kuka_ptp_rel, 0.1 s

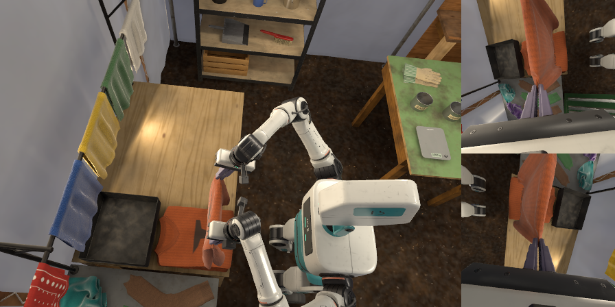R joints 139 28 -101 82 -64 97 -37, 487 -140 1250, 33 0 -94, 94 0 33, 5. L joints 132 21 -89 78 -71 103 -31, 486 96 1251, 32 0 -95, -95 0 -32, 5. Torso joints 349. Base. Camera 475 303 2304, -2 -46 -89, -100 -7 6

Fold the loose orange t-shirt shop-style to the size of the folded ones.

R: PTP_REL {A1 0.30, A2 0.73, A3 0.34, A4 0.91, A5 1.90, A6 1.46, A7 0.70}
R: GRIP(4.1)
L: PTP_REL {A1 0.70, A2 -0.14, A3 -0.43, A4 0.52, A5 2.51, A6 0.94, A7 0.93}
L: GRIP(4.1)
SET_torso({t1 0.9})
